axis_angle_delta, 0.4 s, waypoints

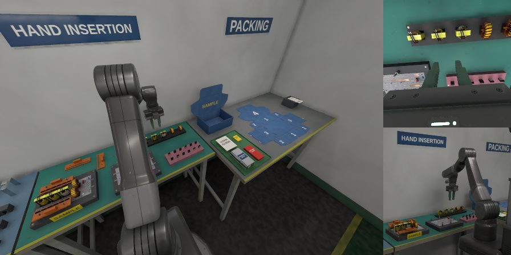R 617 -216 166, -1 0 -100, -1 -100 0, 32. Base. Camera -94 -46 701, 67 -41 -62, -52 -85 0

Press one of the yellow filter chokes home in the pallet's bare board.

position: 4.6 -12.4 -7.4; rotation: -0.52 -0.86 0.00 0.4
base: 0.0 0.0 0.0
